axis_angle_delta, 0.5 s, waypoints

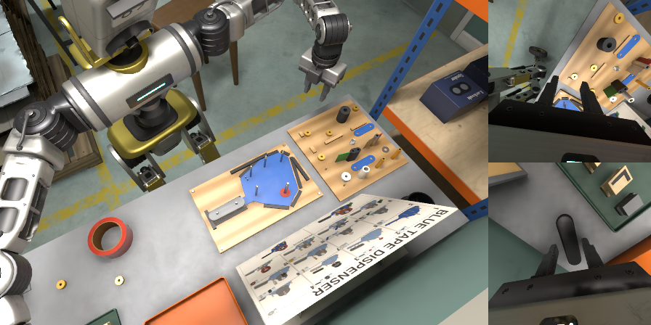R 558 -460 878, 3 1 -100, -71 70 -2, 46. L 288 390 1005, 0 0 -100, 99 17 0, 42. Base. Camera 598 -114 1659, -37 27 -89, 65 76 -3

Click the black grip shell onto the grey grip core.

right position: -0.2 0.2 -1.4; rotation: -0.13 0.99 -0.09 3.7
left position: 0.1 0.0 0.0; rotation: 0.22 0.98 0.01 0.1
base: 0.0 0.0 0.0
